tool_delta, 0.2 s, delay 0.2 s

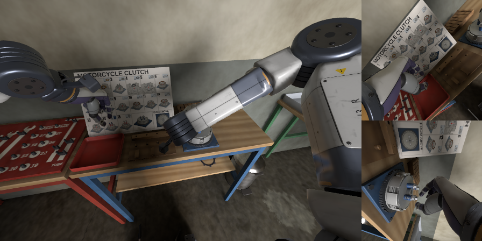R 79 354 394, 68 64 36, -40 -9 91, 10, tips 15 29 124, 15 64 126, 7 43 74, -10 40 66, -22 39 60. L -252 273 325, 0 100 0, -9 0 -100, 11, tips 15 -28 124, 15 -66 126, 7 -43 74, -10 -40 66, -22 -39 59. Base. Camera 1306, 0 65 76, 100 0 0

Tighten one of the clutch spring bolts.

R489513521532497526499t500500500i500500500m500500500r500501499l500500500 L500500500500500500501t500500500i500500500m500500500r500500500l501500500
